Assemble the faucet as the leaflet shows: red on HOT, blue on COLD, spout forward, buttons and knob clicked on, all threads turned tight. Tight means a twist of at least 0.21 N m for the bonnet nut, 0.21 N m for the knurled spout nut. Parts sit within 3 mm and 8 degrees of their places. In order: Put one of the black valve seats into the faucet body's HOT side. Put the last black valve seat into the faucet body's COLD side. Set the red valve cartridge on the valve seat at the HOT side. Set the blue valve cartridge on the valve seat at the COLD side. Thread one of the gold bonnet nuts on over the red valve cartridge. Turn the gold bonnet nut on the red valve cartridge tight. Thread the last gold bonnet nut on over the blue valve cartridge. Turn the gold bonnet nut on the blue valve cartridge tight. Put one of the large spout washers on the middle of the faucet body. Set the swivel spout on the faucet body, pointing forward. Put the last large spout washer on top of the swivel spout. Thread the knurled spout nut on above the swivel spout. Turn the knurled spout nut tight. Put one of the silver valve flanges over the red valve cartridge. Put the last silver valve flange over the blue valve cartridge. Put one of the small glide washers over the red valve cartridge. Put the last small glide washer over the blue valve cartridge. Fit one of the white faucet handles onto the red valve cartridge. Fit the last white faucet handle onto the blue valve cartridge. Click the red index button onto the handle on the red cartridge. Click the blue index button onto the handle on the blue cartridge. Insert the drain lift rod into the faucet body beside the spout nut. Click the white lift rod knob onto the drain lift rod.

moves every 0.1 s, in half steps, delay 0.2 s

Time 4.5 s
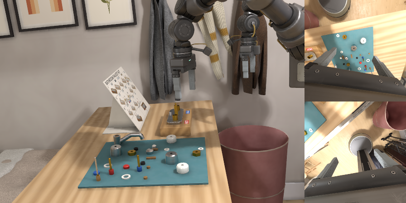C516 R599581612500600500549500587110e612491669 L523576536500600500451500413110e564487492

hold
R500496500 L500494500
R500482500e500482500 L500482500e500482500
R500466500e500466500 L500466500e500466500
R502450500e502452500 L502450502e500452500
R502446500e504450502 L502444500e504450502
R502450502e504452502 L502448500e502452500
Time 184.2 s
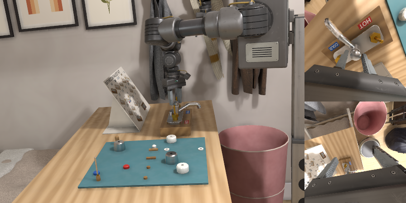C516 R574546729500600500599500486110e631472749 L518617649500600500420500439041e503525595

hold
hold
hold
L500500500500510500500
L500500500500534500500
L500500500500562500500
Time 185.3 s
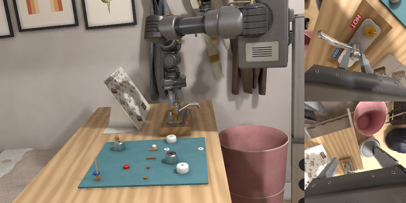C516 R573546729500600500599500486110e631472749 L518617648500600500401500485031e504521596

L502500500500620500500
L502500500500620500500
L502500500500620500500e511466513
L502500500500618500500
L502500500500620500500e509480511
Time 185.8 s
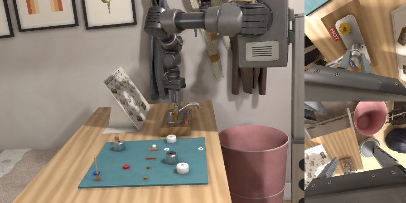C516 R573546729500600500599500486110e631472749 L518617648500600500436500577031e506514598

L502500500500620500500e504490504
L502500500500620500500e500498500
L502500500500620500500e498502498
L502500500500620500500e498500498
L502500500500620500500e498502498
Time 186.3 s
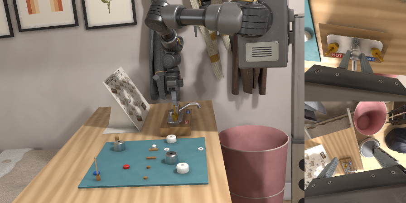C516 R573546729500600500599500486110e631472749 L518617648500600500533500594031e508510600

L502500500500620500500e500498500
L502500500500620500500e498502498
L502500500500618500500e498502498
L500500500500620500500e498500498
L500500500500620500500e498500498
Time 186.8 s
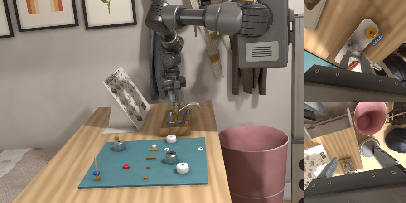C516 R573546729500600500599500486110e631472749 L518617648500600500598500520031e508510600

L500500500500620500500e500498500
L500500500500618500500e500500500
L500500500500620500500e500500500
L500500500502620500500e500498500
L500500500502618500500
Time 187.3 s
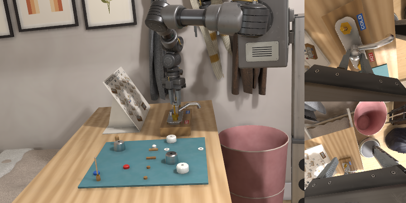C516 R574546729500600500599500486110e631472749 L518617648500600500560500420031e508510600

L500500500500610500500
L500500500500590500500
L500500500500562500500
L500500500500532500500
hold
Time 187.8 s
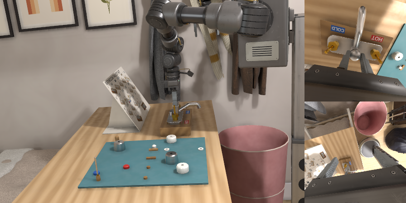C516 R574546729500600500599500486110e631472749 L518617648500600500474500403031e510506603

hold
L500500500500500500511
hold
hold
hold
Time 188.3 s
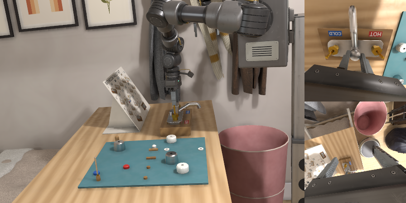C516 R574546729500600500599500486110e631472749 L518617648500600500466500406031e510506603

L500500500500498500500
L500500500500480500500
L500498500500454500500
L500498498500422500500
L500500498500400500500
